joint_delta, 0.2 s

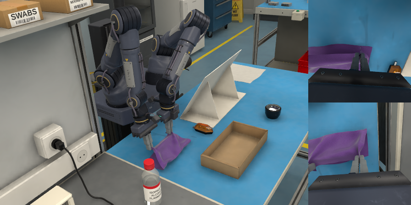R joints -11 37 -35 138 -31 -8 14, 322 -270 74, 19 0 -98, 1 -100 0, 3. L joints -30 67 22 105 -60 42 -82, 304 -107 59, 0 0 -100, 0 100 0, 4. Torso joints 587. Base. Camera 1096 -1091 880, -59 66 -47, 78 63 -8

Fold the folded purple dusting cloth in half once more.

R502464524478498567507497 L515483516488521528467502 B500500500
